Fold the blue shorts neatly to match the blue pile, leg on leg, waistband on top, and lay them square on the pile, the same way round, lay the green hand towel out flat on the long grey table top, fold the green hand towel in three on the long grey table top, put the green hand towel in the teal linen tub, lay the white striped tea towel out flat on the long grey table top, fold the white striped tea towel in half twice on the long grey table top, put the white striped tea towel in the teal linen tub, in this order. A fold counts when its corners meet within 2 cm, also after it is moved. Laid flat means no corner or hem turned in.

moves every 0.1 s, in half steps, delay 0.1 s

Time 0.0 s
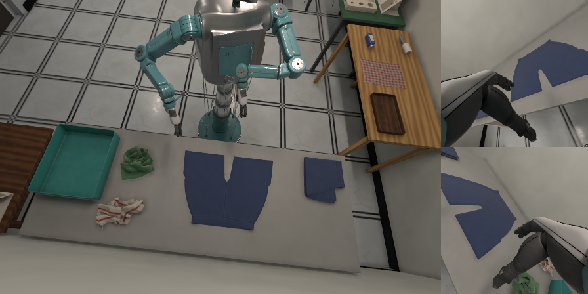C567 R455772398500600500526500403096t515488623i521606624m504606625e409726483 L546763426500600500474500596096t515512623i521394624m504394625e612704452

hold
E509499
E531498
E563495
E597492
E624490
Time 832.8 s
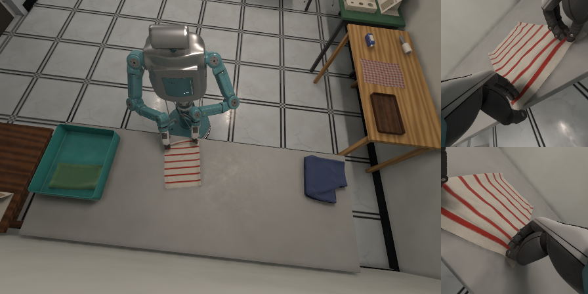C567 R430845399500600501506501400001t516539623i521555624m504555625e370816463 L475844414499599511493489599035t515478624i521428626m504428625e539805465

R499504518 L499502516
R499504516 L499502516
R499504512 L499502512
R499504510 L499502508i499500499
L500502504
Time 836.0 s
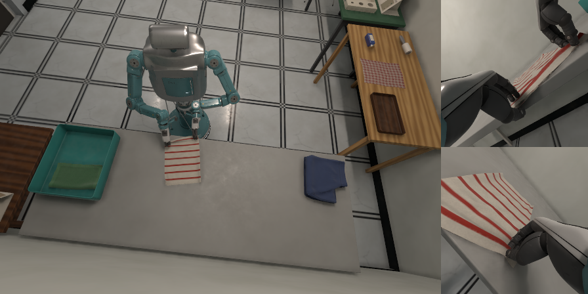C567 R429845403500600501506501400001t516539623i521555624m504555625e369817466 L475848417503582443494557582025t515473624i521434625m504432625e543814484

L500498496m500504500
L500498496t500499500m500501500
L500498496t500493498i500505498m500503499
L500498498t501486496i500509497m500505498
L500498498t501483495i499511497m500506498
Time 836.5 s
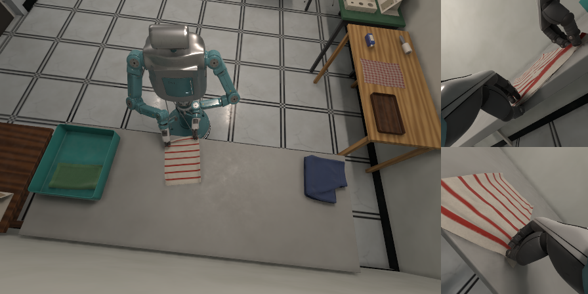C567 R429845403500600501506501400001t516539623i521555624m504555625e369817466 L475848416503582443494557582017t515469624i521437625m504437625e543813484

Li499507498
Lt501494498
Lt500497499i500504499m500502500
hold
Lt501495498i500506498m500503499
L500502500t501493498i500507498m500504499
L500500500t501492498
L500500502t501491497i500508497
Lt501490496i499509497m500504498
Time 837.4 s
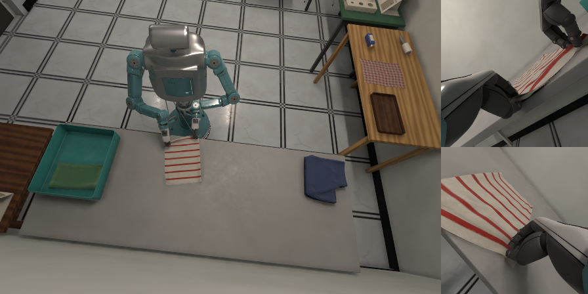C567 R429845403500600501506501400001t516539623i521555624m504555625e369817466 L475847416503582443494558582000t516458621i521443624m504442624e543813483

L500498500t500493498i499507498m500504499
L500496500i499508498
L502494498502500500500t501492497i500508497
L500494498504500500500t501490496i500509496m501505498
L500494498504500500500e503496488
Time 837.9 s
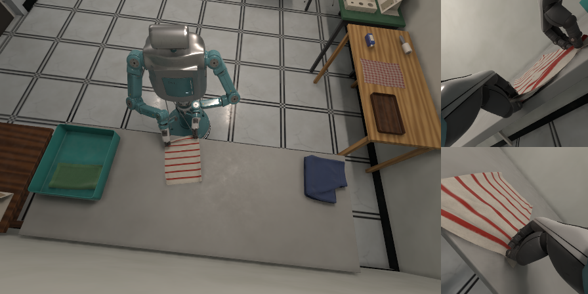C567 R429845403500600501506501400001t516539623i521555624m504555625e369817466 L475846416503582443494557582000t516458622i521443625m504443625e543813483

L498492496506500500500t501489496i499509497
L500492496508500501500i499510497m500505498
L500492496508500501500
L500494496506498500500t501488495m500505498
L500494496506498500500i500510496m500505498
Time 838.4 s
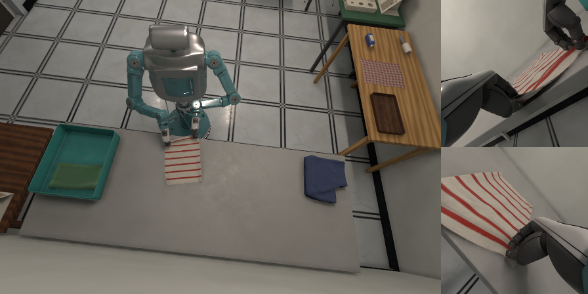C567 R429845403500600501506501400001t516539623i521555624m504555625e369817466 L475844415503585448494552585000t516458622i520444625m504443625e544812481

L500496498504500500500
hold
L500502500
hold
L498500498
R498500498 L500496496
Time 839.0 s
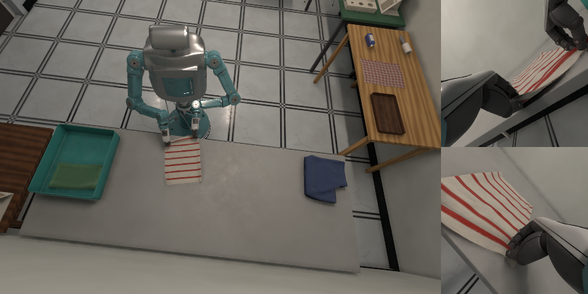C567 R429845403500600501506501400001t516539623i521555624m504555625e369817466 L475844415503587450493550587000t516458622i521444625m504444625e543812480

R498496496500500500500 L501490492502500500500
R501492492498500500500 L501486488504500498500
R503486490 L501482484504498498500
R503484488498498500500 L501480482504498498500
R501482486498498500500 L501480482506500498500
